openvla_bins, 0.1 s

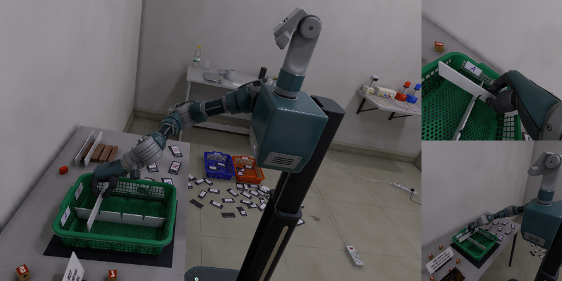R -356 175 944, -34 84 42, -94 -28 -21, 0, tips 15 39 124, 23 54 125, 7 54 125, -10 42 56, -22 42 51. Base. Camera 784, 21 -85 -49

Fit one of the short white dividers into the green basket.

127 131 131 126 129 129 0 128 128 128 128 128 128 128 128 128 128 128 128 128 128 128 128 128 128
